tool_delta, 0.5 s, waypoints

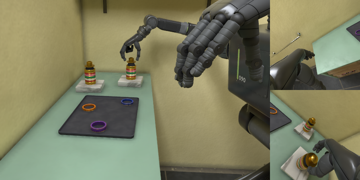R -17 250 1146, 1 100 0, -100 1 -2, 54, tips 15 12 124, 24 81 125, 6 81 126, -10 41 63, -21 40 55. L 128 86 297, 0 100 0, 99 0 14, 96, tips 15 12 123, 21 -106 124, 4 -106 125, -13 -107 122, -28 -104 102. Base. Camera 1179, 1 36 93, 100 -2 0

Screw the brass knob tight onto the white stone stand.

R498501500500499388501t500500500i500500500m500500500r500500503l500500503 L500500500 B500500500
